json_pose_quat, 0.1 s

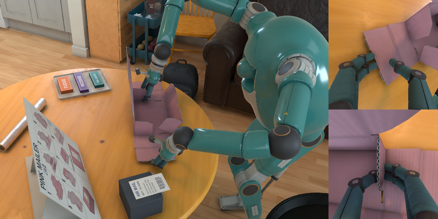R 559 -111 18, 34 14 -93, 9 -99 -11, 0, tips 0 -7 144, 12 9 145, -12 7 141. L 524 267 30, 25 -52 -81, -43 -81 39, 29, tips 0 22 146, 12 -27 148, -12 -21 146. Base. Camera 640 1226 970, -10 -79 -60, -99 10 4
{"right": {"position": [0.559, -0.111, 0.018], "rotation": [0.064, -0.982, -0.033, -0.177], "gripper": 0.000, "thumb": [0.000, -0.007, 0.144], "index": [0.012, 0.009, 0.145], "middle": [-0.012, 0.007, 0.141]}, "left": {"position": [0.524, 0.267, 0.030], "rotation": [0.245, 0.935, -0.181, 0.184], "gripper": 0.029, "thumb": [0.000, 0.022, 0.146], "index": [0.012, -0.027, 0.148], "middle": [-0.012, -0.021, 0.146]}, "base": [0.000, 0.000, 0.000]}

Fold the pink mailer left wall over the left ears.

{"right": {"position": [0.557, -0.116, -0.004], "rotation": [0.059, -0.984, -0.032, -0.167], "thumb": [0.000, 0.005, 0.139], "index": [0.012, 0.001, 0.142], "middle": [-0.012, 0.005, 0.143]}, "left": {"position": [0.526, 0.261, 0.030], "rotation": [0.267, 0.933, -0.126, 0.206], "gripper": 0.013, "index": [0.012, -0.012, 0.144]}}
